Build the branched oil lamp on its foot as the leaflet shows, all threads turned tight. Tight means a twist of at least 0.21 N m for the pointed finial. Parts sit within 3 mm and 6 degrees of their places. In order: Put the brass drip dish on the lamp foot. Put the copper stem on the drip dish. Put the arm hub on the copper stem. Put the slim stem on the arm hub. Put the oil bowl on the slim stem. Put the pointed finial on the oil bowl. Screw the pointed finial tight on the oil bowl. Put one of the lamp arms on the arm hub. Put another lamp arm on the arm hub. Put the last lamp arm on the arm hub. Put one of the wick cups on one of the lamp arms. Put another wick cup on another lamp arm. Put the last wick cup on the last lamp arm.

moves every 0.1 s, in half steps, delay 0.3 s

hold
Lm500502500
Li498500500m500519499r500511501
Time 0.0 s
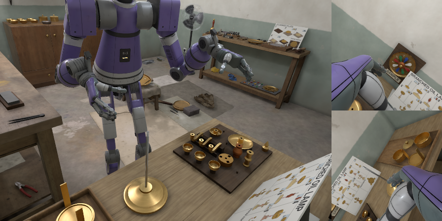C529 R462592423595529495484536408096t515488623i521606624m504606625r487607622e381602505 L574569455493543410400496506096t515512623i521394624m504394625r487393622e526601548

Li496500500m500544485r500542494
Li495500500m502555462r502563467
Lm502541456r503551448
Li498500500m502517469r503523456
hold
Lm500501494r500500492
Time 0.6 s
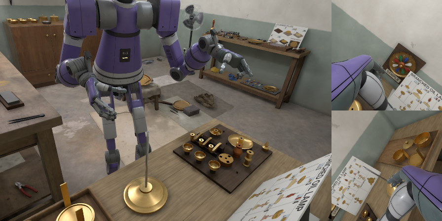C529 R462592423595529495484536408096t515488623i521606624m504606625r487607622e381602505 L574569455493543410400496506081t515512623i517394624m504439609r488437613e526601548

Lm500500496
R500490500e507496503 L500490500e492498488
R502472499497500499500e519486507 L500470500497500499500e477490470
R501454497496500498500e523472509 L500452500496500498500e467476462
R499454498e522466507 L500452500e465466463
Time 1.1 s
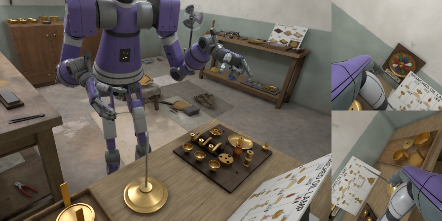C529 R462592423595529495484536408096t515488623i521606624m504606625r487607622e381602505 L574569455493543410400496506072t515512623i515395624m506456575r490460567e526601548

R500460500e520466508 L500462500e463462467
R499482503504500502500e518474512 L500484500504500502500r500499499e463472474
R499504503e512488511 L500506500e472488480
R498508501e508500504 L500510500503500501500e487500487
R498504501501500502500e503504501 Le500502493
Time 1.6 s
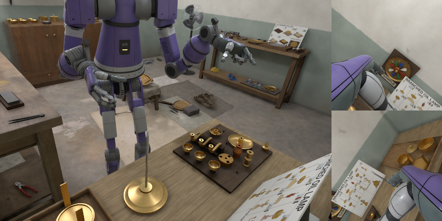C529 R463580423596528494485534407096t515488623i521606624m504606625r487607622e387595507 L574556455493541409400497506072t515512623i515394624m506456575r490460567e519594538

hold
R502496499
L502502499t500497501i500502501
L504512499503500501500t500492501i500508501e511498519
L508524502507500500500t500489501i500512501e520496537
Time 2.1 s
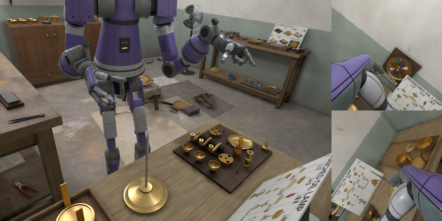C529 R462581424595530495484536408096t515488623i521606624m504606625r487607622e389593509 L574558455493543410400496506072t515512623i515394624m506456575r490459566e515593535

L515544504513500498500t500488500i500511500e512496540
L521568505518502498500t500488500i500507499e501500533
L525582505519502497500t500488500i500508499e497502528
L528588505519500497500t500486500i500512500e500502524
L529590507522500497500t500488500i500512500e502498521
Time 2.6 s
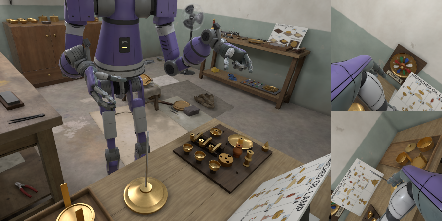C529 R462581424595529495484535408096t515488623i521606624m504606625r487607622e389593508 L576566456493549413400496506052t515499624i516409626m506456575r490459566e517592541

L528586505522502497500t500497500i500504500m500500499
L528590505522502497500t501488499i501512499m500500497r500500498
L529592507524502496500t500499500i500504500m500501500r500500501
L528588505522502497500t500502500i499500500r500500501
L527590504522500497500t499503500i499498500m500500501
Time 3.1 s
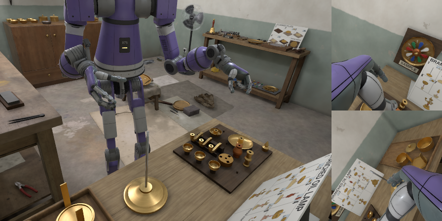C529 R462581423595530495484535408096t515488623i521606624m504606625r487607622e389593508 L584591458493566425400498507031t515484624i516421625m506456574r490459566e518592548

L528592505521500495500
L528590505523502494500
L525582505522502497500t500499500
L522574504518500498500
L517556503513500498500
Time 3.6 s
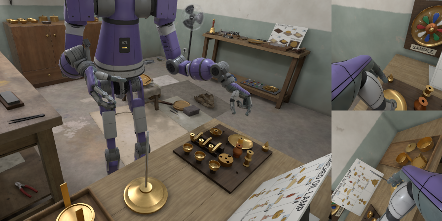C529 R462581423595530495484536408096t515488623i521606624m504606625r487607622e389593508 L591617460494580441400499509026t515482624i515425625m506456574r490459566e520591547

L510534500509500499500
L506516501
L501504502502500499500
hold
L500500500
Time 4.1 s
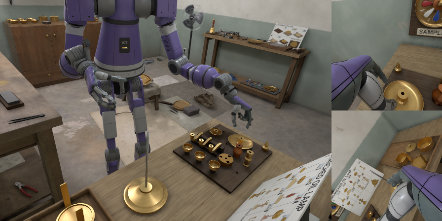C529 R462581423595530495484535408096t515488623i521606624m504606625r487607622e389593508 L596633461495588452400500509026t515481624i515425625m506456574r490459566e523590543

L501502497
L499506488
L498512475
L497524463
L495532457
L498532468
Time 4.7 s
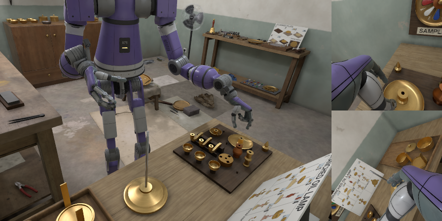C529 R462581424595529495484535408096t515488623i521606624m504606625r487607622e389593508 L596634460495588452400500510026t515481624i515425625m506456574r490459566e523590542

L498532482
L500530493
L499526498
L500514500
L500504500
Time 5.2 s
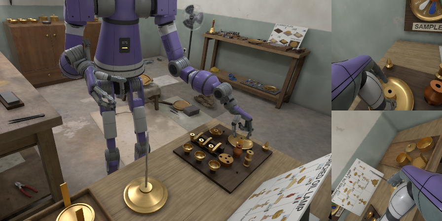C529 R462581423595530495484535408096t515488623i521606624m504606625r487607622e389593508 L596642452495588452400500510026t515481624i515425625m506456574r490459566e523590533

hold
Lt500498500i500502500
Lt500496500i500504500
Lt500496500
Lt500496500i500504500
Lt500496500i500504500
hold
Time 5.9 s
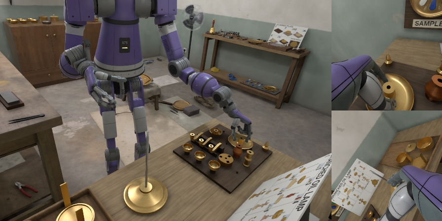C529 R462581423595529495484535408096t515488623i521606624m504606625r487607622e389593508 L596645452496588452400500510023t515480624i515427625m506456574r490459566e523590532

Lt500496500i500504500
Li500504500
Lt500496500
Lt500496500i500504500
Lt500496500i500504500
Lt499500500i499500500
Lt500494498i500506498m500500499r500500499
Lt501487496i502512496m500500497r500500497
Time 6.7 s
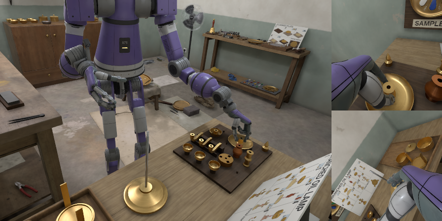C529 R462581423595529495484535408096t515488623i521606624m504606625r487607622e389593508 L596645452496588452400500510011t515471624i516435625m506456574r490459566e523590532

Lt502483495i503516495
Lm500500497r500500497
Lm500500497r500500497
Li502515495m500500497
Lm500500497r500500497
L500498500
L500486500m500500497r500499497
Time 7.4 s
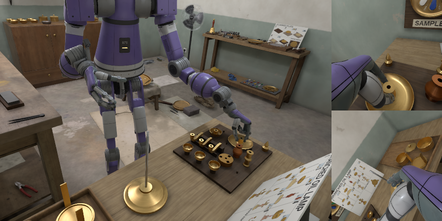C529 R462581423595529495484535408096t515488623i521606624m504606625r487607622e389593508 L596645452496588452400500510008t515469624i516436625m506456570r490459562e523590532

L500470500
L496458498m500500497r500499498e506500515
L489448498500504500500e505500518
L472438495500512500500m500499498r500499498e498502523
L454426490500516500500e496504527
